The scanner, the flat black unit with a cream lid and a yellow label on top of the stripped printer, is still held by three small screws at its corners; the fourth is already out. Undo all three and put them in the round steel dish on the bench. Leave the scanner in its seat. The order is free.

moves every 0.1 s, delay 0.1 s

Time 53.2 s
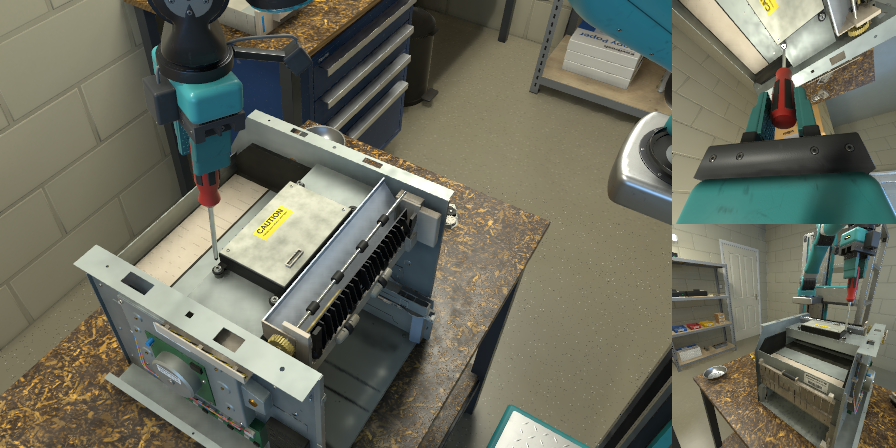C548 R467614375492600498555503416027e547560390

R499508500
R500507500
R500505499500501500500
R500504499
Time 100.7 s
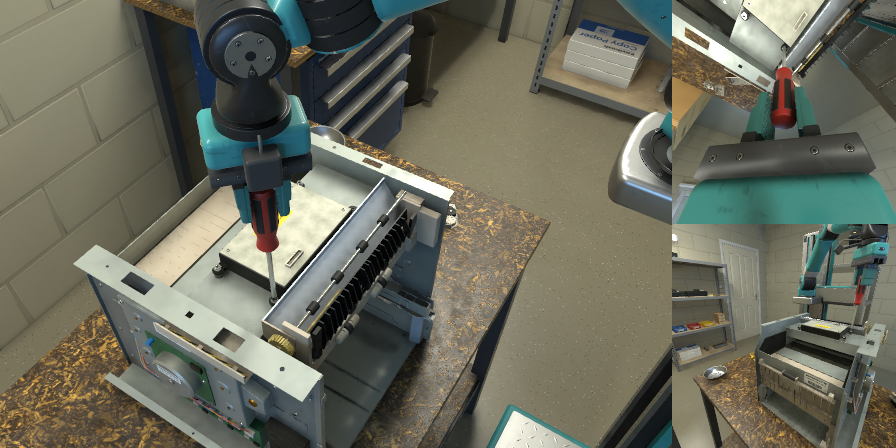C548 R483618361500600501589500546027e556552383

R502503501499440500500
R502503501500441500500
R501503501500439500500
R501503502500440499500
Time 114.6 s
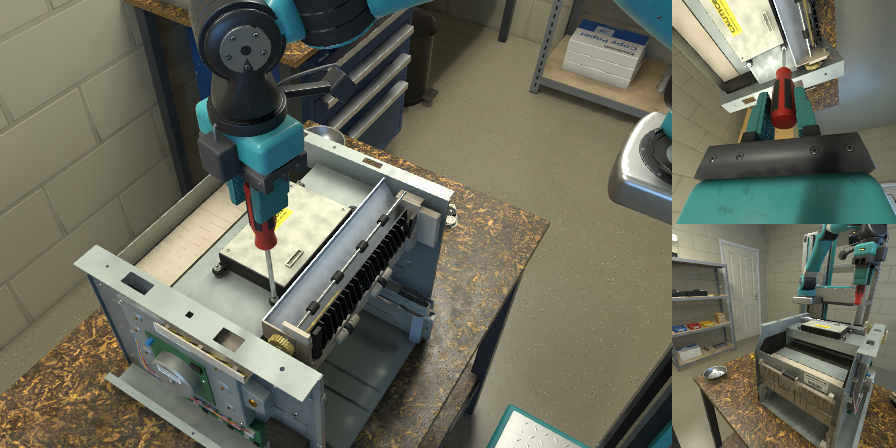C548 R482617361500600500584500445027e556552384

R502503499500440500500
R502503499500440500500
R501503500500440499500
R502503500500440499500
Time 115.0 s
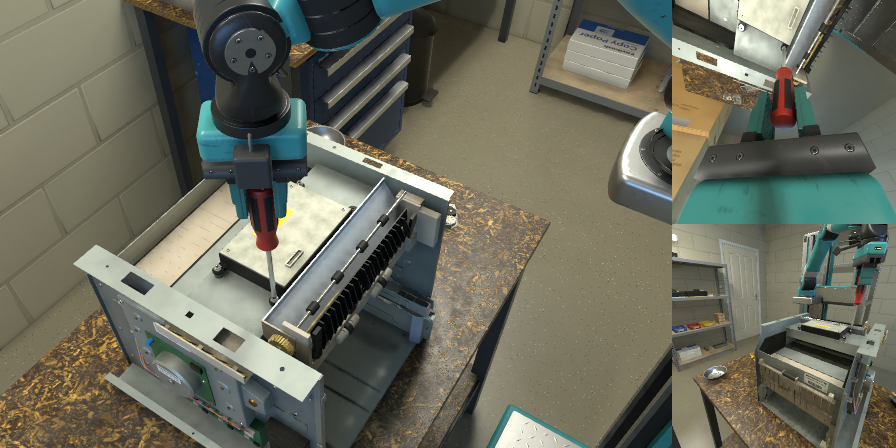C548 R483617361500600500596500527027e556551383

R502503501500441500500
R502503501500439500500
R501503501500440499500
R501503502500440500500
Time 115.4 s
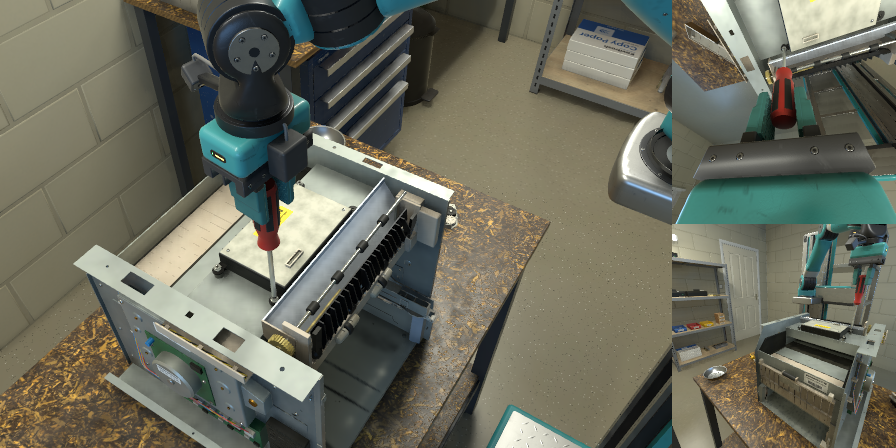C548 R484617361500600500545500589027e557551384

R501503502500439500500
R501503502500440500500
R500503502500441500500
R500503502500440500500
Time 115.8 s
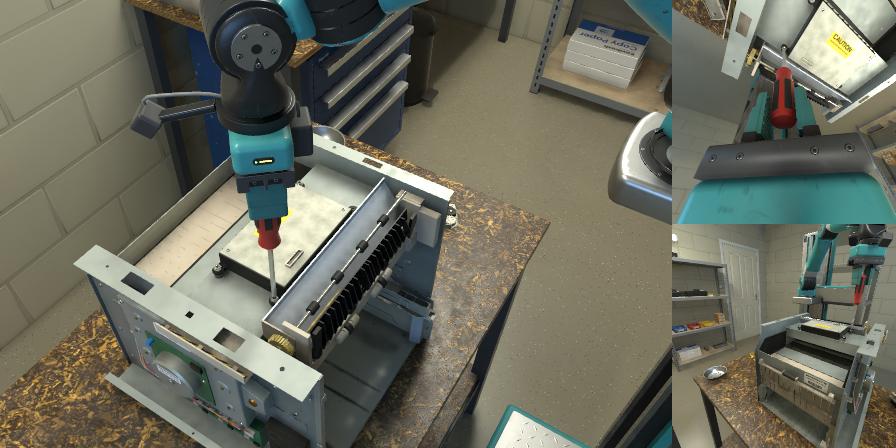C548 R484617362499600500462500592027e557550384

R499503502500441499500
R499503501500439500500
R499503501500441500500
R498503501500440500500
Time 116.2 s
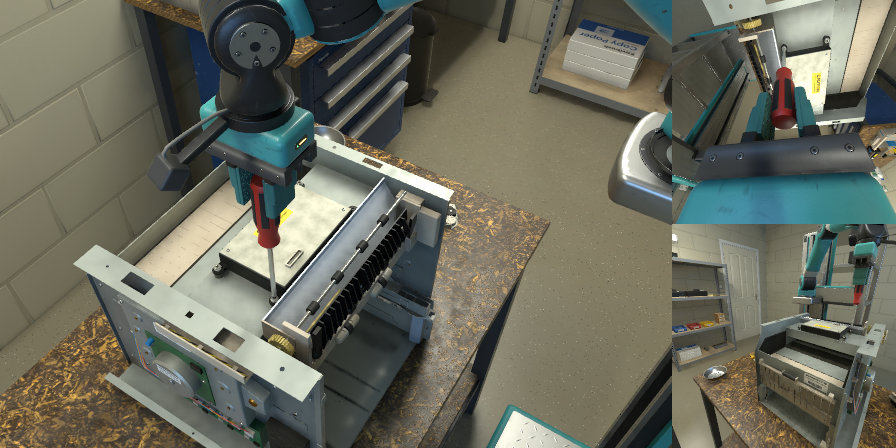C548 R484617363499600500405500532027e557550385

R498503500500441499500
R498503500500439500500
R498503500500440500500
R498503500500439500500
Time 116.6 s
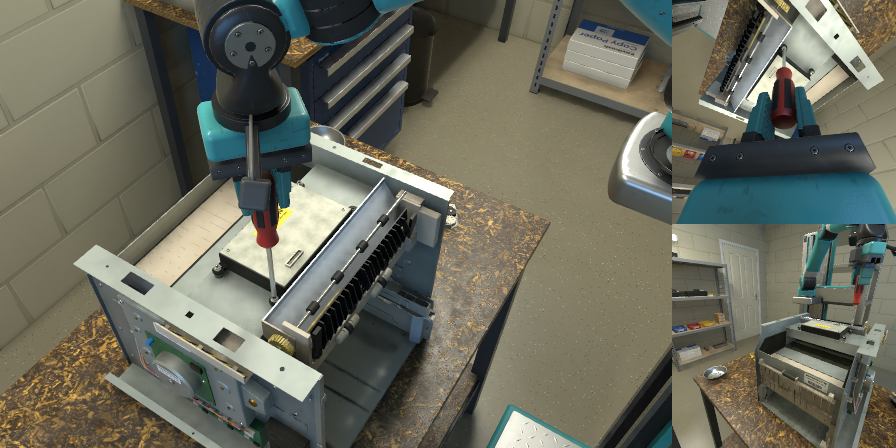C548 R483617363500600500413500451027e556551384

R498503499500441500500
R499503499500440500500
R499503499500445500500
R499503499500463500500
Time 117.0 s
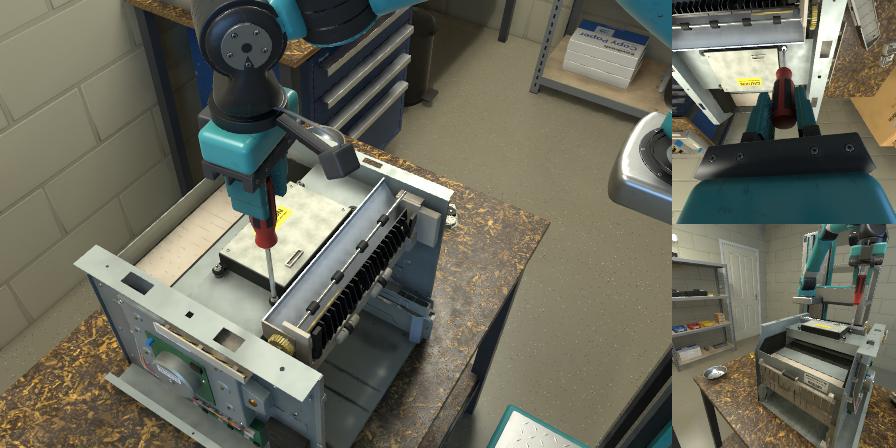C548 R482617363500600500477500403027e556552384

hold
R500503500500497500500
hold
R500502500
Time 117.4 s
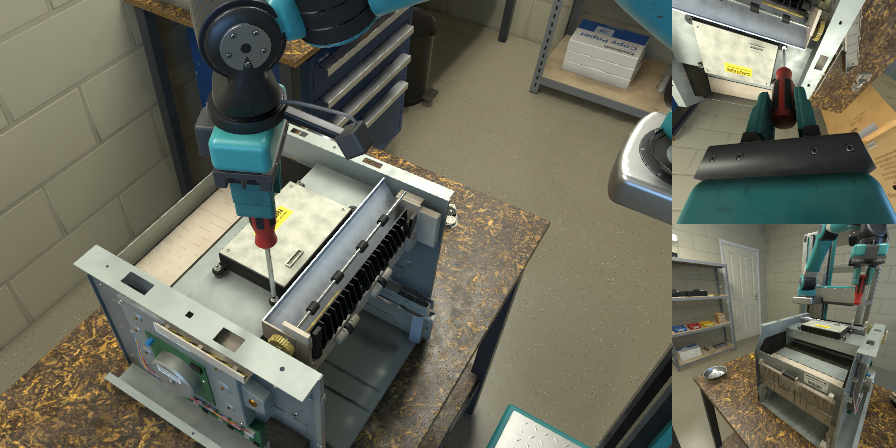C548 R482617362500600500490500401027e556552384

R500499500
R500496500500503500500
R500495501500523500500
R501497501500545500500
R501500502500557500500
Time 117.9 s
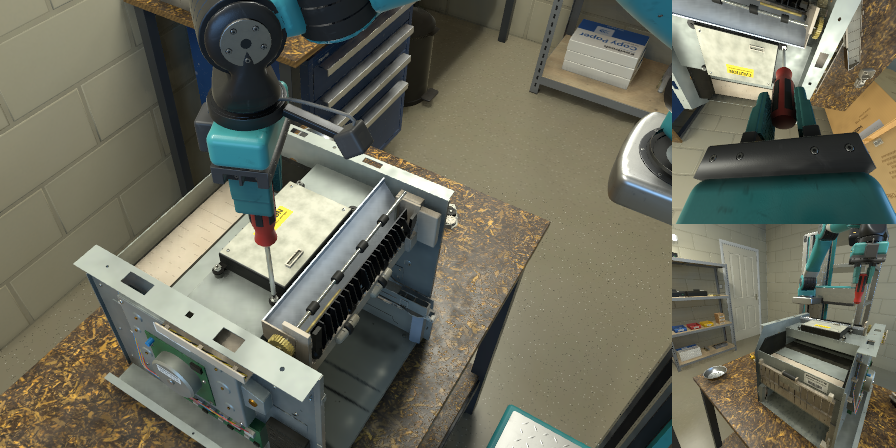C548 R482616363500600500469500405027e556551384

R502501501500558500500
R502500501500559500500
R502499500500559500500
R502499500500559500500
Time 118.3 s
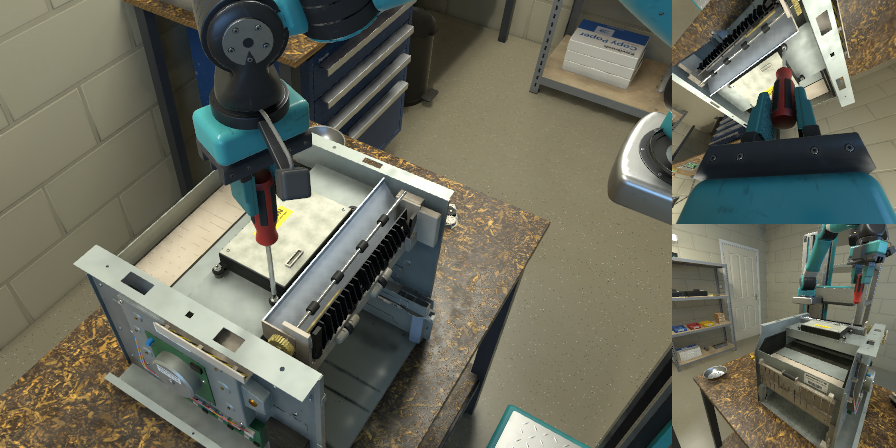C548 R483616363500600500408500460027e557551385

R502500499500558500500
R502500499500558500500
R502500499500560500500
R502500499499559500500
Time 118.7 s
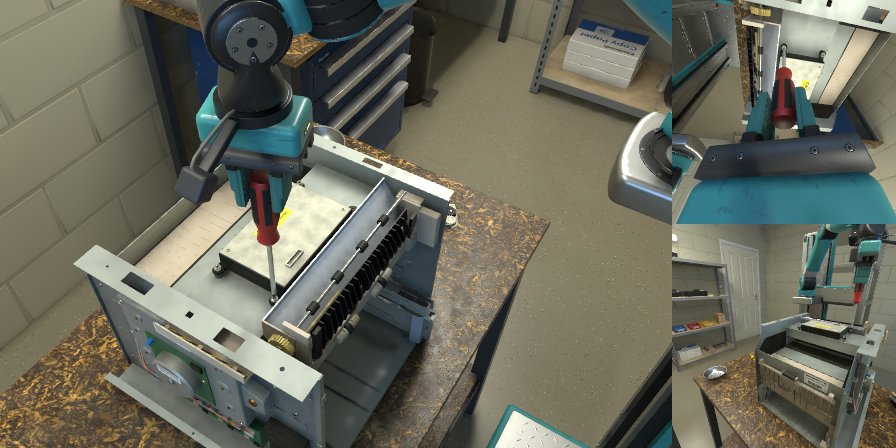C548 R483616363500600500409500541027e557550384

R501499498499559500500
R500499498500559500500
R500500498500559500500
R500500498500560500500
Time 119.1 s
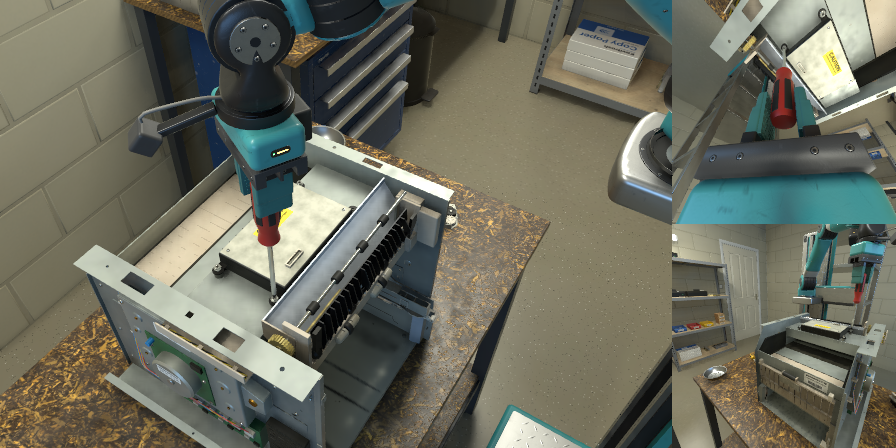C548 R484616362500600500470500595027e557550384

R500500498500560500500
R499500498500559500500
R499500499500558500500
R498499499500559500500
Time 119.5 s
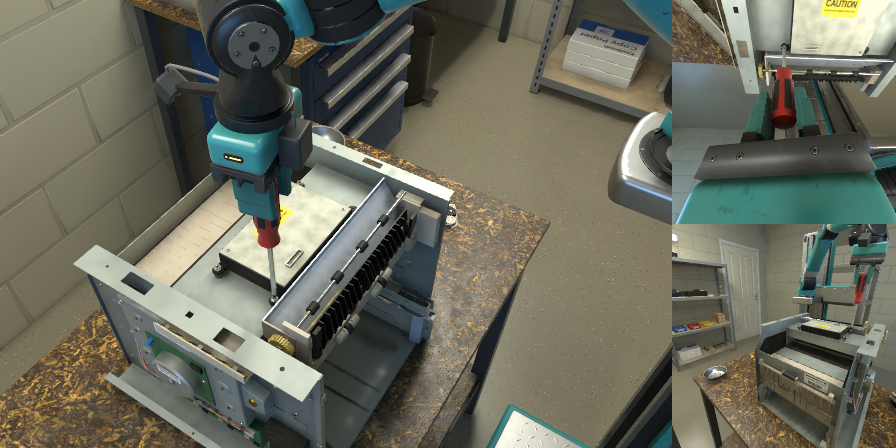C548 R484616361500600500552500585027e557551384

R498499499500559500500
R498500499500559500500
R498500500500559500500
R498500501500559501500
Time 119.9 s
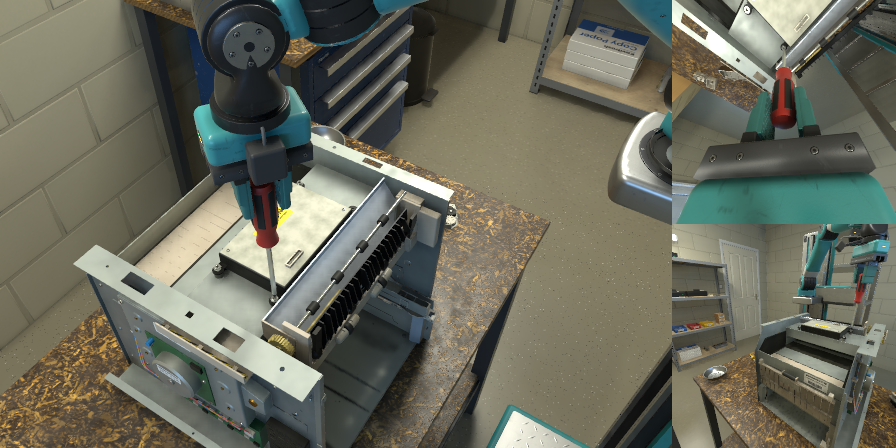C548 R483616361500600500599500517027e556552384

R498500501500559501500
R499500501500559500500
R499500501500555500500
R499499501500535500500
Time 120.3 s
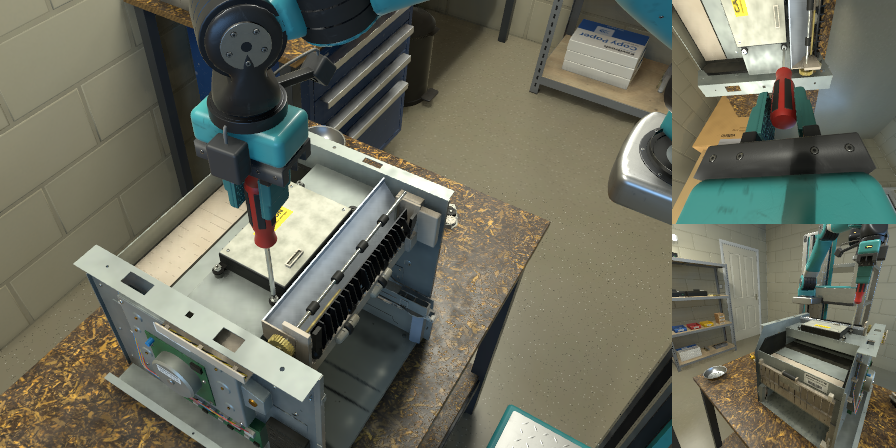C548 R482616361500600500579500438027e556552384

R500499500500515500500
R500501500
R500503500
R500504500
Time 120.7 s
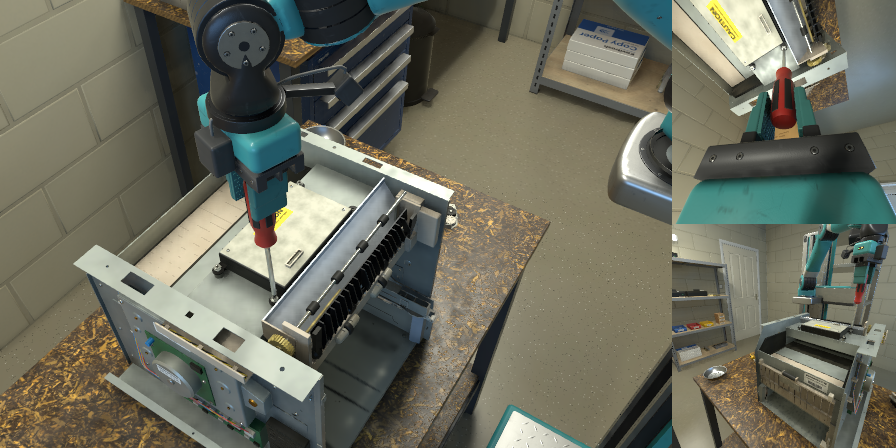C548 R482616362500600500563500423027e555552384

R500504500
hold
hold
R501503500500477500500
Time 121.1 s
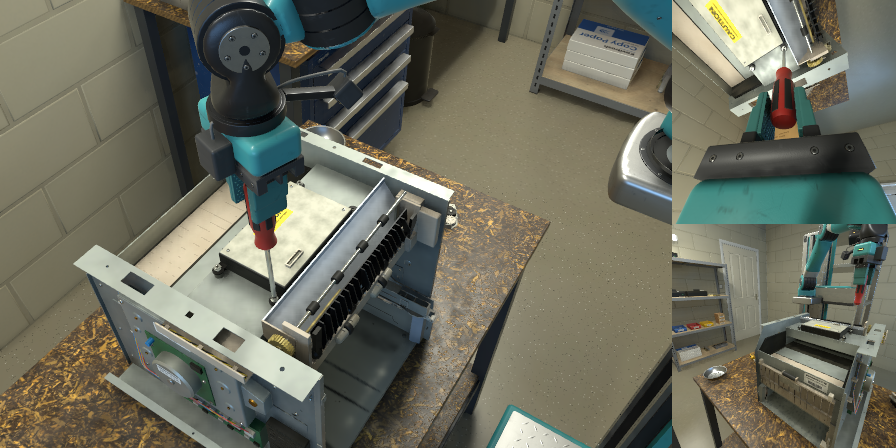C548 R482617362500600500563500423027e555552384

R501503499500453500500
R501503499500441500500
R502503499500441500500
R502503499500440500500
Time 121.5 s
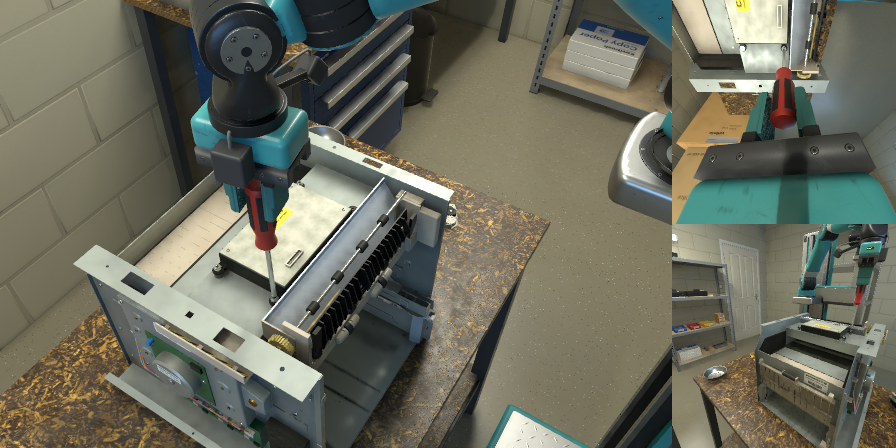C548 R483617361500600500599500485027e556552384

R502503500500441500500
R501503500500441499500
R502503501500439500500
R502503501500439500500
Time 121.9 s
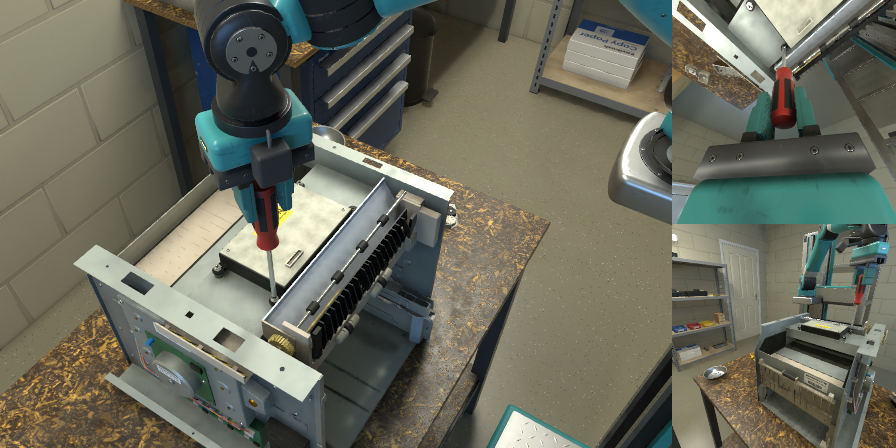C548 R483617361500600500577500564027e557551384

R502503502500441500500
R501503502500440499500
R501503502500439500500
R500503502500440500500
